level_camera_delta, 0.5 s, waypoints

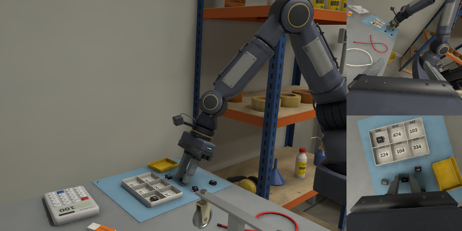R 38 397 845, -36 91 -20, -48 0 88, 28. L 473 194 526, -48 40 78, 67 -40 62, 110. Camera 414, 1 25 97, 100 -2 0

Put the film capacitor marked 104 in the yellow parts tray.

R500500500500500501472 L500500500500500500500
